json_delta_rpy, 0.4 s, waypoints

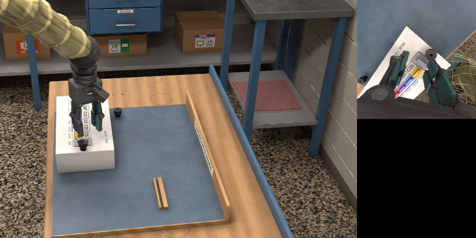R 666 -181 146, -1 0 -100, -100 -8 1, 44. Camera 259 -1454 1050, 40 73 -55, 89 -46 4

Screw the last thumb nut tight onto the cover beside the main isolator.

{"arm": {"position": {"x": 27.0, "y": 29.8, "z": -0.2}, "rotation": {"roll": 0.3, "pitch": 0.0, "yaw": 39.7}}}
